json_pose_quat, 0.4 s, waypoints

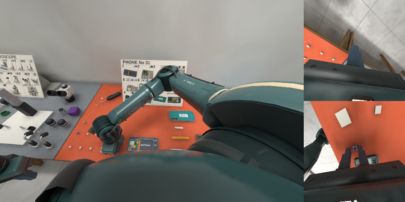R 337 -6 30, 1 1 -100, 80 -60 0, 20. L 397 298 83, 0 -1 -100, 24 97 -1, 0. Base. Head -34 47. Camera 95 -45 558, 56 -39 -73, -56 -83 0
{"right": {"position": [0.337, -0.006, 0.030], "rotation": [0.002, -0.895, -0.445, -0.006], "gripper": 0.020}, "left": {"position": [0.397, 0.298, 0.083], "rotation": [0.001, -0.121, -0.993, 0.006], "gripper": 0.000}, "base": [0.000, 0.000, 0.000], "head": [-0.599, 0.820]}

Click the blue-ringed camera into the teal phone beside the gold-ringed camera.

{"right": {"position": [0.337, -0.006, 0.036]}, "head": [-0.597, 0.820]}
